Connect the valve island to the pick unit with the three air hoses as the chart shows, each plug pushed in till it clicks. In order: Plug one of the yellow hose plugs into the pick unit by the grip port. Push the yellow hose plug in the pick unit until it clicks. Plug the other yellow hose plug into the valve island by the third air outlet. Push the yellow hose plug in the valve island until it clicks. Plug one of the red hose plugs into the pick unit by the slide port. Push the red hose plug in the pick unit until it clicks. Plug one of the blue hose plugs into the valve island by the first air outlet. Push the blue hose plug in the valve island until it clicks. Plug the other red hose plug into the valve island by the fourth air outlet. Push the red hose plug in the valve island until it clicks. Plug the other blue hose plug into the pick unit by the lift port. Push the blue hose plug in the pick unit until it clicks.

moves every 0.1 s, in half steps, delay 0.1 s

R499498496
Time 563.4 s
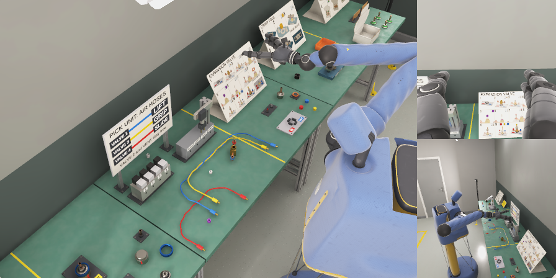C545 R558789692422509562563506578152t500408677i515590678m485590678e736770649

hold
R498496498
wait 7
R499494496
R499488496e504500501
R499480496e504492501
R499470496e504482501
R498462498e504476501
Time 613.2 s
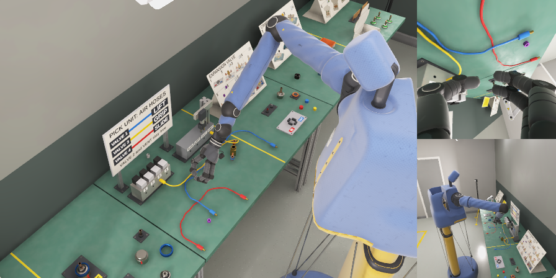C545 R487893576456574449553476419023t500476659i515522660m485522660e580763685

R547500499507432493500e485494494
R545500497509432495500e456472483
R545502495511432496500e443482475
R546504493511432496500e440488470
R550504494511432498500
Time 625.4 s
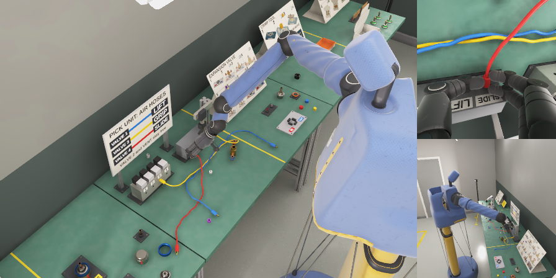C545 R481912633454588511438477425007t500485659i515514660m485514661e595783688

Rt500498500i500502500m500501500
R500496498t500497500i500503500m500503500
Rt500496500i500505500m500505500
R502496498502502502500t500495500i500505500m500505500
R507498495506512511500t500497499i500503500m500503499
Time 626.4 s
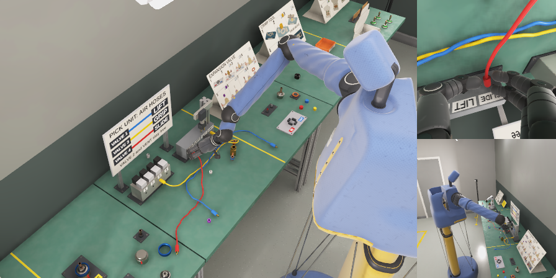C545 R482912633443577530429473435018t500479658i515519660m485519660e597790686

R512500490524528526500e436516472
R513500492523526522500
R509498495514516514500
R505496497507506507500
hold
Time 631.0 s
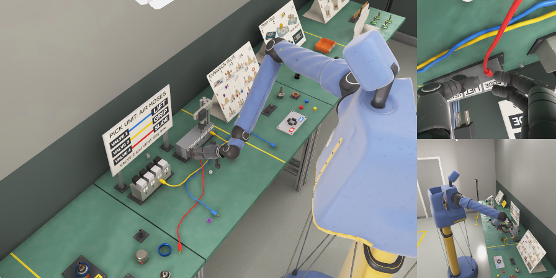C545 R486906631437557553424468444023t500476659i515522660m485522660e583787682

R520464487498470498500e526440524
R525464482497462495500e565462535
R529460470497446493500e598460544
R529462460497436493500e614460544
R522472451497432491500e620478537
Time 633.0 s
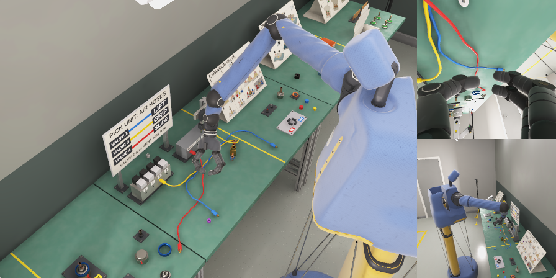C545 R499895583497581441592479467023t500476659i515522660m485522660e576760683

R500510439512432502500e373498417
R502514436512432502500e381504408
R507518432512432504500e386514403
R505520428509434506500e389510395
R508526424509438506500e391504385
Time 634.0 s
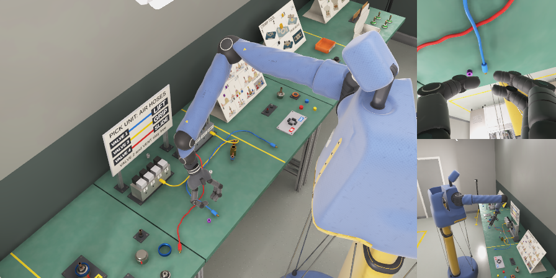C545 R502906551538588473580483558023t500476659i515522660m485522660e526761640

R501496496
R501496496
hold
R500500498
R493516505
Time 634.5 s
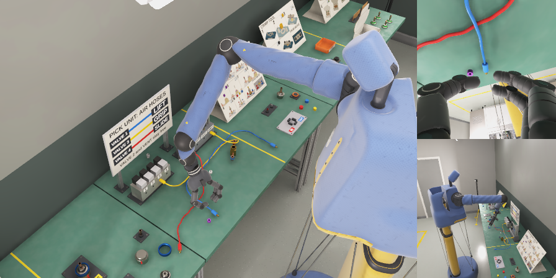C545 R502906550538588473580483558023t500476659i515522660m485522660e525761639

R488532512
R486546514
R491550509
R510538489
R529522470
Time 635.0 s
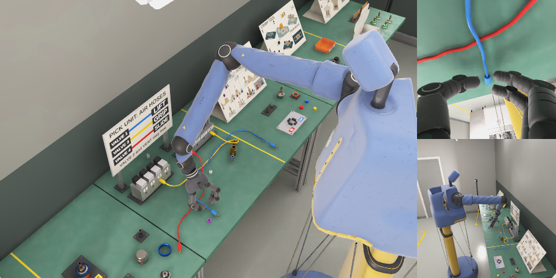C545 R499916553539588473580483558023t500476659i515522660m485522660e524767637

R536516465
R529512470
R517512482
R507510493
R500506498
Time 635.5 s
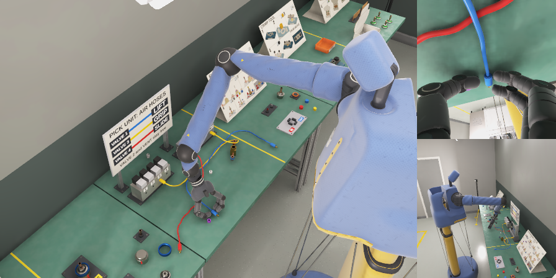C545 R506921546538588473580483558023t500476659i515522660m485522660e524772635

Re497500495
R502504500
hold
Rt500504501i500497501m500496500
R502502502t500505501i500496501m500495500
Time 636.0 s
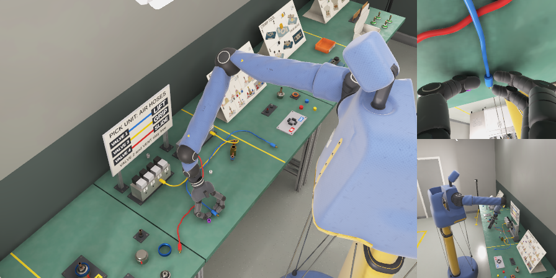C545 R506922546538589473580483558022t500477658i515522659m485522660e523772635

R502500502
R502502500t500503500i500496501m500495500
R502504500t500503500i500496501m500495500
Ri500496501m500495500
Rt500498500i500496501m500501500
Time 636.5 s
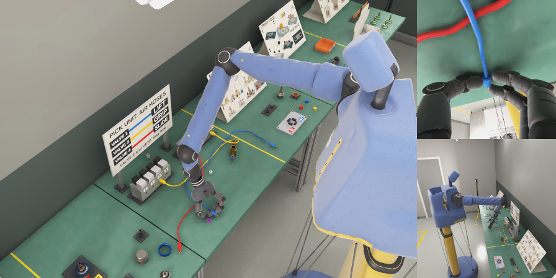C545 R506922547538588473580483558012t500483659i515519659m485515660e523772635

R498504498i500496501
hold
Ri500496501
Rt500503499i500499500m500497499
Rt500510495i500494498m500491496
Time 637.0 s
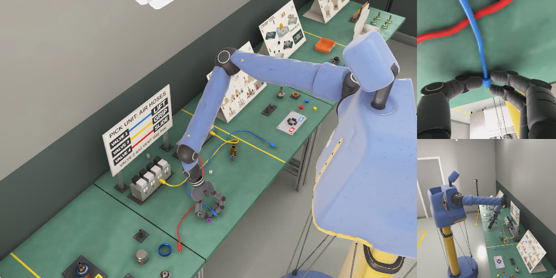C545 R506922547538589474580483557013t500481658i515516659m485516660e523772635

Rt500517491i500489495m500486493
R500500498t500516490i500487494m500486492
R500496498t500516490i500488495m500484491
R502492498t500516490m500483491
R500488500t500517490i500488495
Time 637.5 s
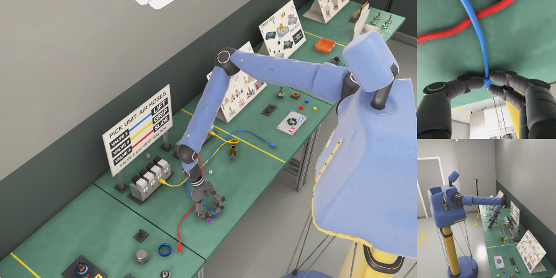C545 R506922547538588473580483558007t500485658i515514658m485515660e523772635

R486486512t500514492i500490496m500486493
R472486526t500512493i500492496m500487493
R462480536t500511493
R459472542
R468456533
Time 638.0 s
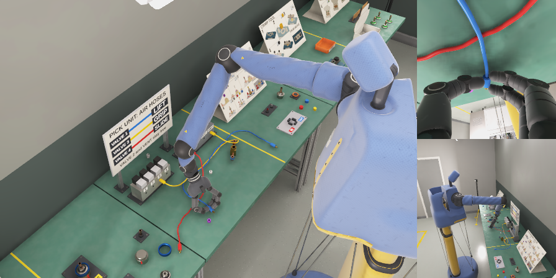C545 R501919552538588473580483558007t500485658i515514659m485515661e524769637

R481448519
R491462507
R500486500
hold
hold
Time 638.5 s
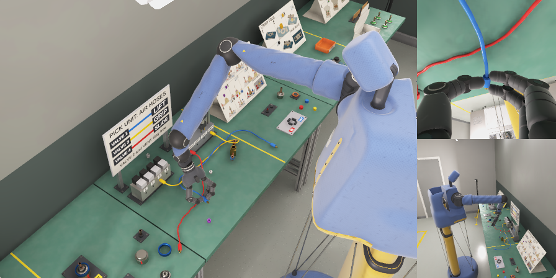C545 R496910558538588473580483558007t500485658i515514659m485515661e525762639

R492482497500510500500
R485466496500522500500
R478456497502538500500e532492542
R473454494502552500500
R469458491500558498500t500512492i500491495m500486492
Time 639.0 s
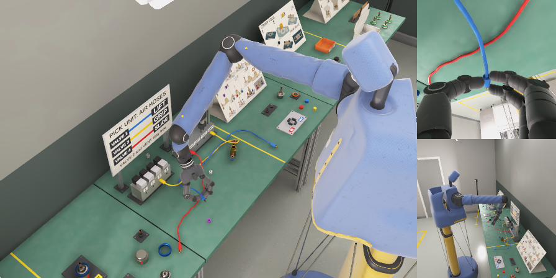C545 R492904557533589468588483544007t500485658i515514659m485515661e529761645

R469466491500560498500t500514491i500490494m500485491
R467470491500562500500t500516490i500488494m500483490
R467474491500562500500t500516489i500488493
R467478491498560500500e544522539
R467482489498560500500
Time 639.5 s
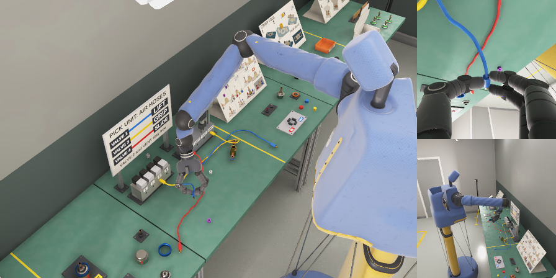C545 R482895555512589455598481490007t500485658i515514659m485515661e542765659

R467486489500562500500
R465490490500562500500
R465494488500562500500
R465496488500562500500
R467502489500560502500e510528502
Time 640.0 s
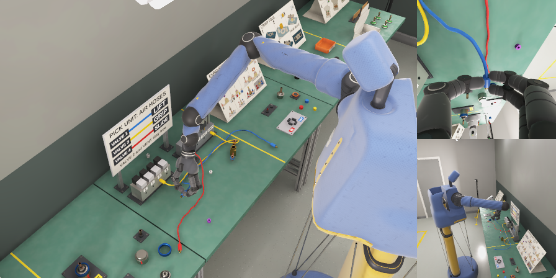C545 R472892553487589455576480438007t500485658i515514659m485515661e550772665

R467506491500560502500e505530497
R465508490500562500500e496532489
R465512492500562500500e489534482
R466516495500562502500e484534475
R466518495500560502500e477534468
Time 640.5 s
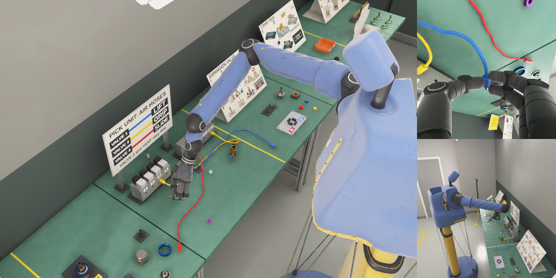C545 R461894552465588469529479407007t500485658i515514659m485515661e550780662

R466522495500560500500e470536461
R466524497500562500500e465540452
R466528499502562500500e462544445
R464532500502560502500e459542439
R461536504502558502500
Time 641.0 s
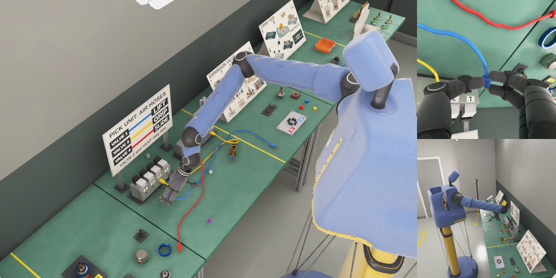C545 R451901553454588492473477406007t500485658i515514659m485515661e542790652

R461538506502554500500
R464538508502538500500
R468534511502518500500
R483520507
R496506501
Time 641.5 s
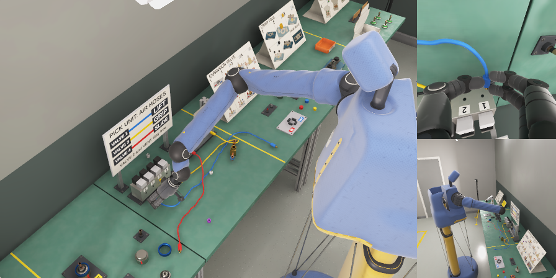C545 R440911556454588510439477424007t500485658i515514659m485515661e535800638

Rt500515491
Rt500512493i500492495m500486492
Rt500511493m500487492
hold
R497496506
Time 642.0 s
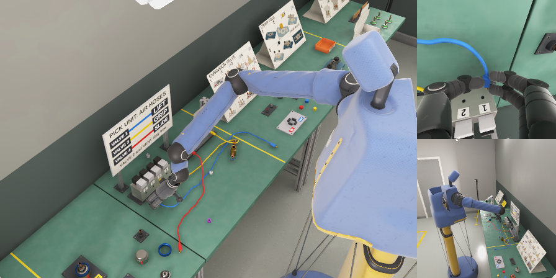C545 R440912556454588510439477424007t500485658i515513659m485515661e534800637

R489494518500502500500
R479494527500504500500e499490506
R478496527e497488504
R480496521
R486496514
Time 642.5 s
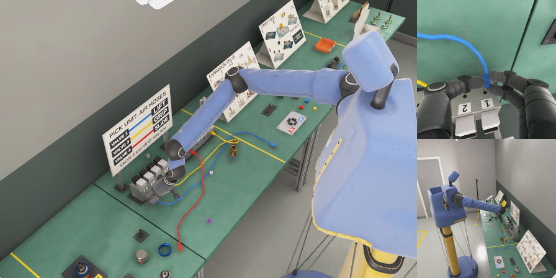C545 R436912561454588511438477425007t500485658i515513659m485515661e534798638

R491496509
R497498506
R498502502
R498504498
R497500495
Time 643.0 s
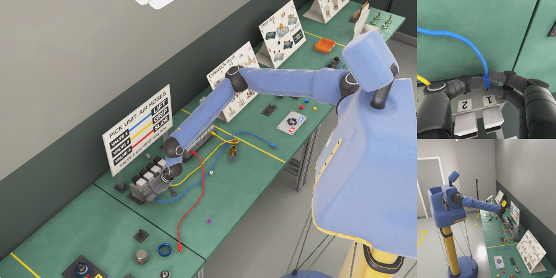C545 R433912564454588511438477425007t500485658i515513659m485515661e534798639

R497494495
R498490498
R502490500
R502494502
R501498504
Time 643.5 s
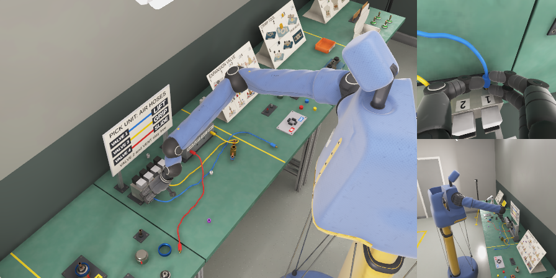C545 R432912564454588511438477425007t500485658i515513659m485515661e534798639

R500502502t500512493m500486492
R496502499t500514491i500490494m500485490
Rt500513492m500485491
R496496501t500514492
R493496503t500515490i500489493m500483490
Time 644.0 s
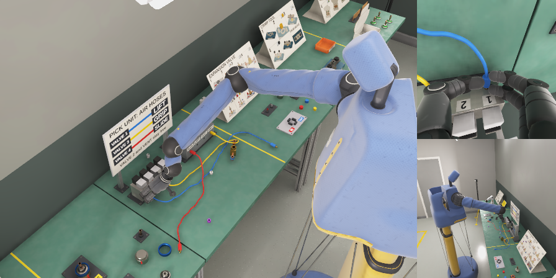C545 R432912565454588511438477425007t500485658i515513659m485515660e534798639

R493496503t500516489i500488493m500483489
R494496501
R494496501
hold
hold
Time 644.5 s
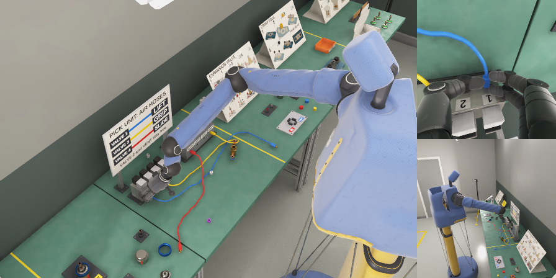C545 R431912565454588511438477425007t500485658i515513659m485515660e534798639

Rt500509495i500494497m500491495
R498496498t500500499i500499500m500499500
Rt500498500i500501500m500502500
Rt500497500i500503500m500503500
Rt500496500i500505500m500505500
Ri500504500
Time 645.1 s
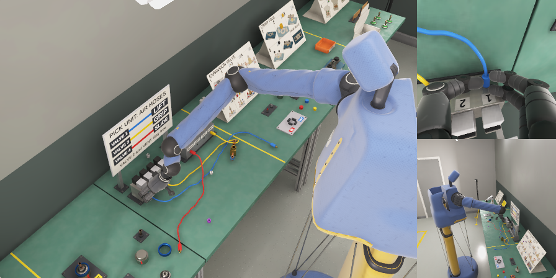C545 R430912565454588511438477425010t500483658i515514659m485516660e534798639

Ri500502500m500503500
Rm500502500
Rm500502500
hold
Rm500500501
Rm500499500
R507498495503506507500
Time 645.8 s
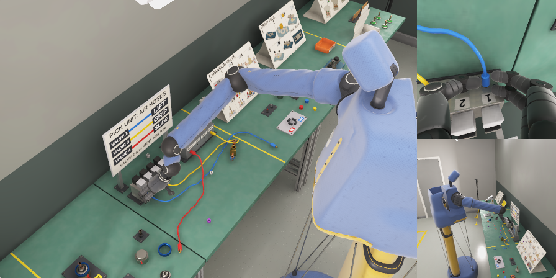C545 R430912565454588511438477425017t500479658i515518659m485520660e534798639

R511498494509516518500
R513500492514524525500e494524477
R514500490518528527500i500501501
R510498487520530529500
R510498489522530528500
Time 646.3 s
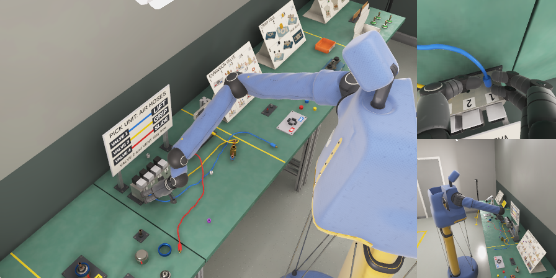C545 R433912565443577529430472435017t500479658i515518659m485519660e533803634

R512498490524528526500
R512500490525528524500
R510500489519522519500
R507498491511512510500
R505496495505504505500
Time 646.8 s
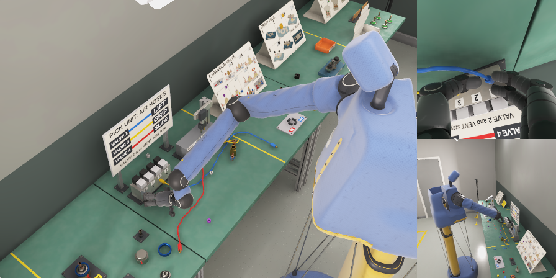C545 R435912564439558554422468446017t500479658i515518660m485519660e536824619

R502498498
hold
hold
R502498498t500505500i500495500m500495500
R502500500
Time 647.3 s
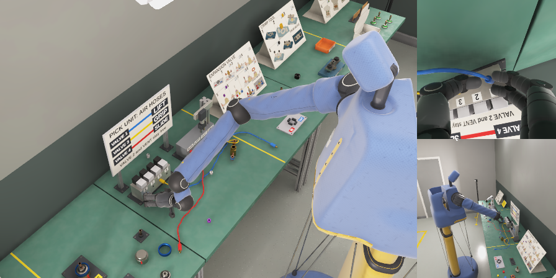C545 R435912564439557555422468446017t500480658i515518660m485519660e536826617

R500500502i500495500m500495500
Rt500503500i500495500m500495500
Rt500503500i500495500m500495500
R500496498t500503500i500495500m500495500
Rt500504500i500495500m500495500
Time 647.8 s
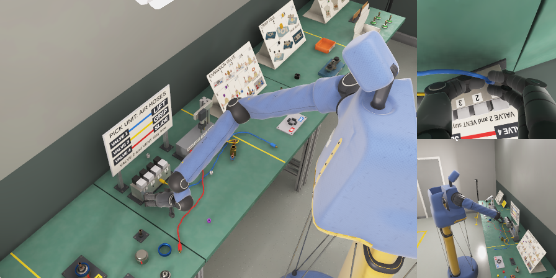C545 R435913565439557555422468447002t500486658i515511660m485511660e536825617

R500496500t500504500i500495500m500495500
R498496502t500504500i500495500m500495500
R493494503t500500499i500499500m500498500
R491496505t500507495i500493496m500495496
R487496508t500515491i500488493m500490494
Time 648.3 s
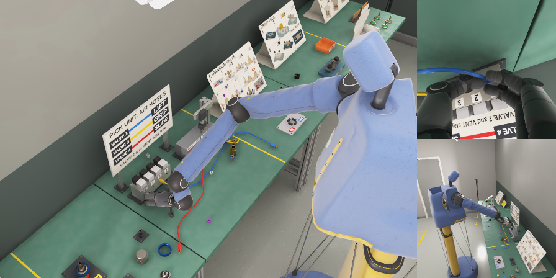C545 R434912565439557555422468446000t500487659i515507660m485505660e535824617

R484496510t500520487i500485491m500487491
R484494512500502500500
R484494512t500519488m500493495
R487496508
hold
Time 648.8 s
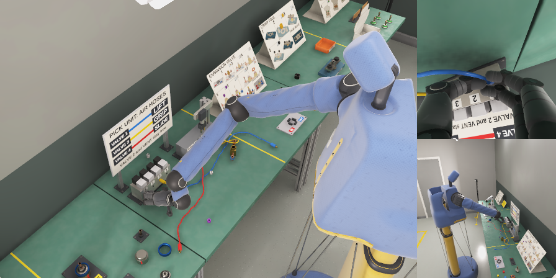C545 R432913566439557555422468447000t500488658i515507658m485499656e534823617

hold
R496494501
R505494497
R511494492
R514496488m500493495e501506494
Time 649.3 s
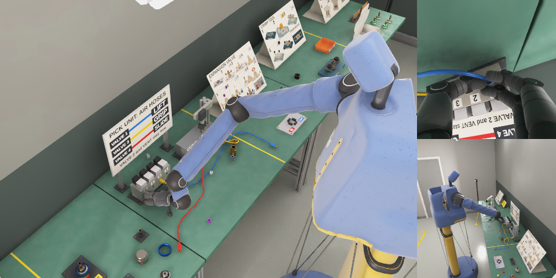C545 R433912566439557555422468447000t500489658i515508659m485499657e535823617

R512496490t500517488i500485492m500493495
Rt500515490i500486493m500494496
Rt500514491i500487494m500495497
hold
Ri500486493m500494496
Rt500513490i500487493m500495496
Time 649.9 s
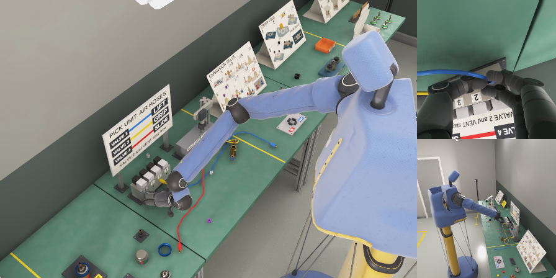C545 R434912565439557556422468447000t500490659i515509660m485500658e536825617

R503498494t500504495i500495496m500504499
R501496496t500492500i500507499m500514501
Rt500487500i500513500m500520502
Rt500486501i500515501m500518503
R503494494t500491500i500509501
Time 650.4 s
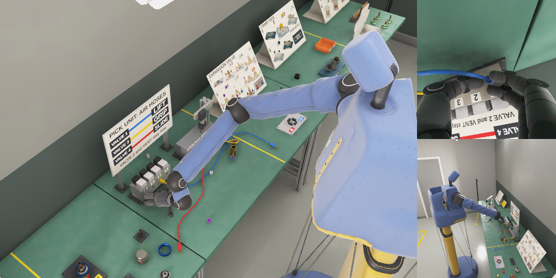C545 R433912565439557555422468447012t500481659i515516660m485515659e535825617

R505488495500498500500t500497499
R514472490500496500500t500500499
R520458487500488498500t500501500
R525454484499476496500e489436557
R525454482497466495500e473382579
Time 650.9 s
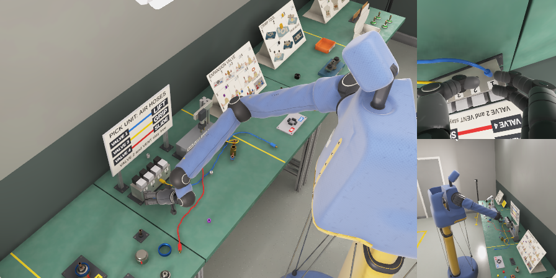C545 R436906563436558551425468442024t500476659i515522661m485522660e538825620

R527458484497462493500e469358582
R527464484497458491500e476352575
R525468482496458489500e487360571
R528470476496454489500e503376567
R529472468496446487500e519394570
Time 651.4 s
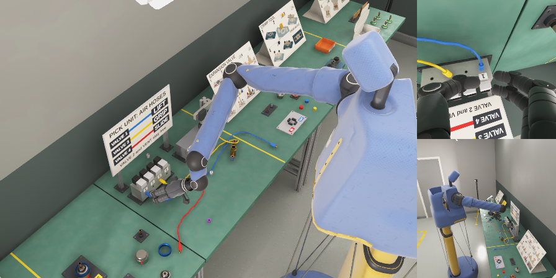C545 R442897558426563524449471419023t500476659i515523661m485522660e532793639

R528476462496438487500e521400560
R525482457498434488500e513408543
R523488455500434488500e520440538
R521494455500434488500e532476540
R521498457502434488500
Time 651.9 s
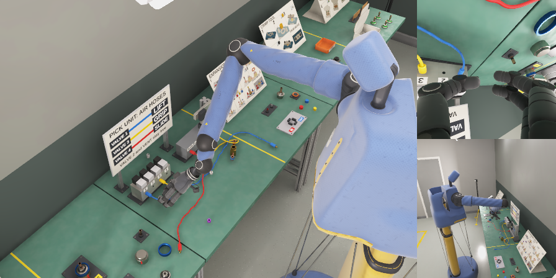C545 R450893546431571484497475403023t500476659i515523661m485522660e536771651

R519500458504434488500
R519500454506434489500
R517502454506434489500e487484490
R520504453508434489500e479492478
R519504454509434491500e462478460
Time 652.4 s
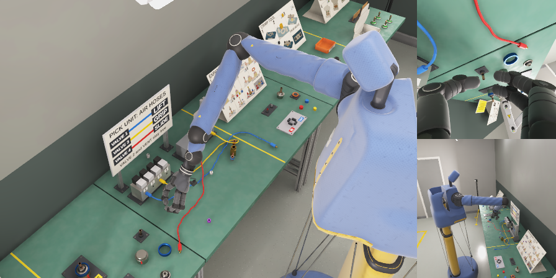C545 R455894534458578454550478417023t500476659i515523661m485522660e536764653

R518504452509436493500e445468439
R520510449511436494500
R521514447513436496500e442488422
R521518445512436498500e444506418
R523524445512438498500
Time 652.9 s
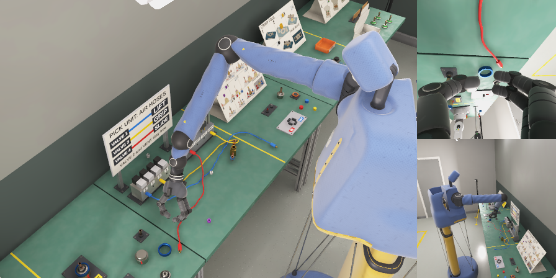C545 R461898521492585447589482457023t500476659i515523661m485522660e523758637

R523526443512442500500e445506402
R521526445510454502500e458524418
R522528451506474501500e471526439
R517522466504488501500e484520461
R509508483502496500500e493510481
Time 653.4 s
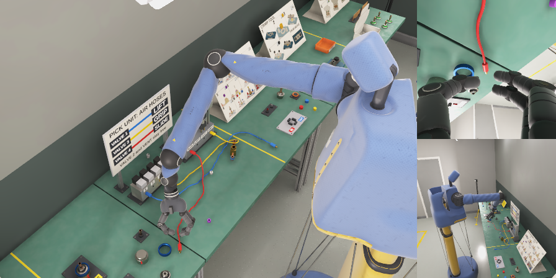C545 R468906507512588455598484494023t500476659i515523661m485522660e512761617

hold
hold
hold
R500516500
R498534502
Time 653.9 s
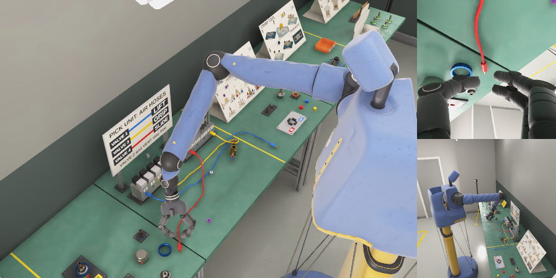C545 R468907506512589455599484495023t500476659i515523661m485522660e511762614

R500548502500502500500
R500554502
R502550502
R502538500
R500518500
